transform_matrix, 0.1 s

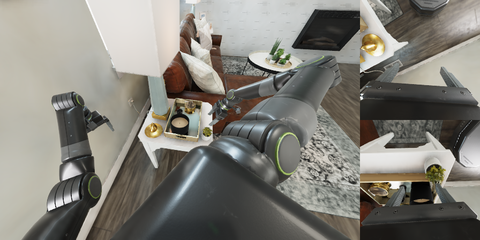R 294 -580 770, 35 26 -90, -59 81 0, 82. L 597 -47 872, 0 0 -100, 0 100 0, 110. Camera 105 -63 1354, 43 -49 -76, -75 -66 0
right matrix: -0.728 -0.588 0.352 0.294 -0.529 0.809 0.255 -0.580 -0.435 -0.001 -0.900 0.770; gripper: 0.082
left matrix: -1.000 -0.001 -0.003 0.597 -0.001 1.000 0.001 -0.047 0.003 0.001 -1.000 0.872; gripper: 0.110

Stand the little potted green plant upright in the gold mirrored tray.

right matrix: -0.692 -0.629 0.355 0.254 -0.558 0.777 0.290 -0.568 -0.458 0.003 -0.889 0.756
left matrix: -1.000 -0.001 -0.001 0.597 -0.001 1.000 0.001 -0.047 0.001 0.001 -1.000 0.871
